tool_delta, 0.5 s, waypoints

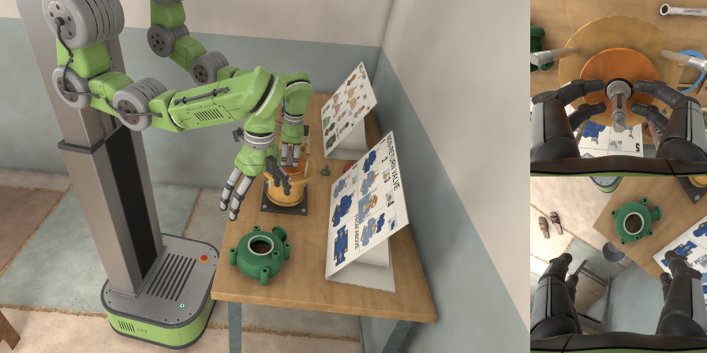R 7 530 590, 0 100 0, 80 0 59, 126, tips 18 -74 147, 18 74 147, -18 74 147, -18 -74 147. L 111 673 934, 0 100 0, 8 0 100, 35, tips 19 26 131, 18 -25 131, -18 -25 131, -18 25 131. Base. Camera 836, 3 62 78, 100 -5 0

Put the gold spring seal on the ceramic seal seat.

R500500500i500500500m500500500r500500500 L496525414500500495501t500500500i500500500m500500500r500500500 B500500500
